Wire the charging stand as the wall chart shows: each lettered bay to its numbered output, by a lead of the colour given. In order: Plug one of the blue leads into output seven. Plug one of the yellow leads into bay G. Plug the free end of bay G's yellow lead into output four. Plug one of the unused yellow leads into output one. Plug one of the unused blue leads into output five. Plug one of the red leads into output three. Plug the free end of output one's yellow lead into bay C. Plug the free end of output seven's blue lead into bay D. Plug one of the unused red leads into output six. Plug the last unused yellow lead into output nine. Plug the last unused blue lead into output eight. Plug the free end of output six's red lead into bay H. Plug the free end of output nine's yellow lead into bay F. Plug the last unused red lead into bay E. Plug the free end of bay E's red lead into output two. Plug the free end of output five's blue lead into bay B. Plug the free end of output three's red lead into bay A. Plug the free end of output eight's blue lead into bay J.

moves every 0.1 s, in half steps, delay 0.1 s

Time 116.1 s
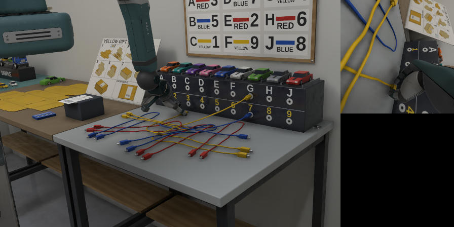C516 R505598589568573512484500599009t514530624i515565626m506544574e465472537

Rt501504500i501493499
R501504498497500500500t500504500i501492499
Rt500504500i501492499
Rt500504500i501492499
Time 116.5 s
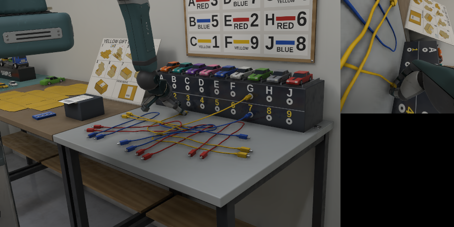C516 R505598590568573512483500599003t515534624i515562626m506544574e465472537

Rt501504499i501493498
Rt502513495i503483494m500500498
Rt503522491i505475489m500500497
Rt502523489i505473487m500500497
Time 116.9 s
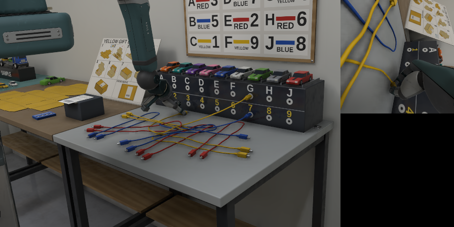C516 R505598590568573512483500599000t516537624i515560626m506544573e465472537

Rt502522490i506472487m500500497
Rt502522491i505473488m500500497
R500506493m500500497
R501502481m500500497
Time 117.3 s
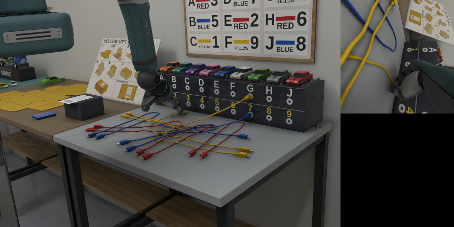C516 R505598590568573512483500599000t516538623i516559626m507544569e465472537

R500498466499504502500
R502490452499506502500m500500497
R502478448500506500500
R503450461t500515494i503479491m500500497
